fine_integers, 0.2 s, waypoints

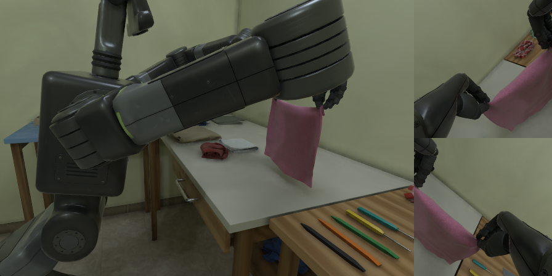R 613 -101 1073, 17 3 -99, 97 17 17, 0, tips 15 41 124, 23 52 126, 2 49 126, -12 47 121, -28 49 110. L 614 107 1073, 17 -3 -99, -97 17 -17, 0, tips 14 -38 124, 22 -49 125, 4 -51 125, -12 -47 121, -28 -49 109. Base. Camera 136 -632 1139, 27 93 -26, 96 -27 4
61336,-10062,107336,19494,23160,2006,0,1466,4053,12378,2281,5240,12628,233,4861,12562,-1231,4721,12149,-2795,4907,10966,61359,10667,107253,-19436,23188,-2035,0,1384,-3795,12444,2161,-4947,12539,427,-5090,12522,-1238,-4718,12119,-2787,-4864,10869,0,0,0

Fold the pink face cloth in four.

60896,-10146,106336,19497,23167,2011,0,1951,6976,10859,1863,3248,11724,479,3899,12056,-1231,4716,12150,-2782,4946,10964,60920,10584,106253,-19500,23238,-1842,0,1939,-7039,10878,1847,-3055,11653,480,-4224,12051,-1236,-4756,12115,-2770,-4912,10916,-40,-26,3
